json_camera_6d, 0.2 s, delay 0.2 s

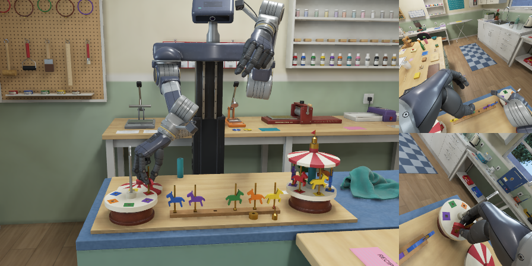R -152 136 1057, -8 98 19, -86 3 -52, 3, tips 15 38 124, 24 55 125, 6 56 125, -10 43 56, -22 42 50. L 116 -178 1010, -50 85 13, -10 -21 97, 47, tips 15 -16 125, 24 -78 125, 7 -78 125, -10 -41 66, -21 -39 60. Base. Camera 470, 1 -98 -21
{"right": {"position": [-0.152, 0.136, 1.057], "rotation": [0.512, 0.205, -0.834, -0.855, 0.031, -0.517], "gripper": 0.003, "thumb": [0.015, 0.038, 0.124], "index": [0.024, 0.055, 0.125], "middle": [0.006, 0.056, 0.125], "ring": [-0.010, 0.043, 0.056], "little": [-0.022, 0.042, 0.050]}, "left": {"position": [0.116, -0.178, 1.010], "rotation": [-0.859, -0.475, -0.191, -0.102, -0.208, 0.973], "gripper": 0.047, "thumb": [0.015, -0.016, 0.125], "index": [0.024, -0.078, 0.125], "middle": [0.007, -0.078, 0.125], "ring": [-0.010, -0.041, 0.066], "little": [-0.021, -0.039, 0.060]}, "base": [0.000, 0.000, 0.000]}

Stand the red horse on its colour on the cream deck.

{"right": {"position": [-0.149, 0.138, 1.052], "rotation": [0.431, 0.217, -0.876, -0.899, 0.015, -0.438], "gripper": 0.000, "thumb": [0.018, 0.057, 0.117], "index": [0.021, 0.044, 0.121], "middle": [0.005, 0.048, 0.121], "ring": [-0.010, 0.043, 0.055], "little": [-0.022, 0.042, 0.050]}, "left": {"position": [0.116, -0.178, 1.010], "rotation": [-0.859, -0.475, -0.191, -0.101, -0.208, 0.973], "gripper": 0.047, "thumb": [0.015, -0.016, 0.125], "index": [0.024, -0.078, 0.126], "middle": [0.007, -0.078, 0.125], "ring": [-0.010, -0.040, 0.066], "little": [-0.021, -0.039, 0.060]}, "base": [0.000, 0.000, 0.000]}
